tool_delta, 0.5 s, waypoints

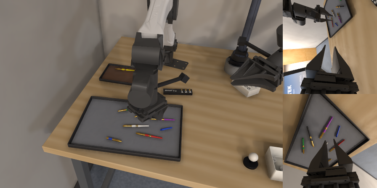R 51 545 544, 2 100 0, 64 -2 -77, 22. L 285 446 598, -79 43 -43, 36 90 24, 26. Camera 1398, 0 64 77, 100 0 0

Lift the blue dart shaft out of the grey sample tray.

R497527506501497548500 L499502500499500500500
